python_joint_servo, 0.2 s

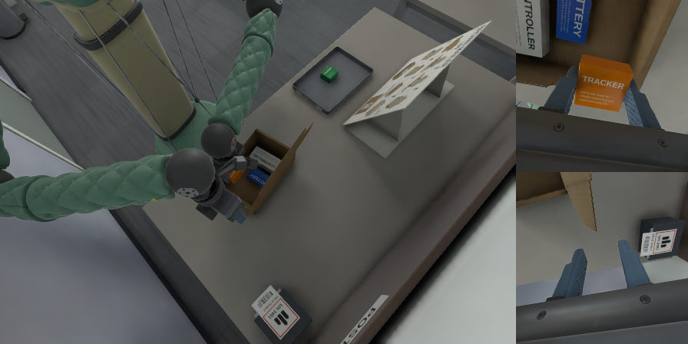R joints 30 45 -37 108 45 -90 -52, 753 -320 272, 25 1 -97, 97 2 25, 40. L joints 38 6 -71 88 38 -95 70, 621 -200 114, 0 0 -100, 1 -100 0, 53. Torso joints 925. Base. Camera 941 -374 929, -29 25 -93, 80 59 -9
right.servo_j([0.521, 0.790, -0.650, 1.892, 0.781, -1.577, -0.915])
right.gripper.move(0.040)
left.servo_j([0.671, 0.105, -1.232, 1.530, 0.657, -1.662, 1.227])
left.gripper.move(0.053)
torso.move(0.925)
base.move(0.000, 0.000, 0.000)

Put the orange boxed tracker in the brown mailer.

left.servo_j([0.649, 0.096, -1.243, 1.468, 0.635, -1.611, 1.209])
left.gripper.move(0.050)
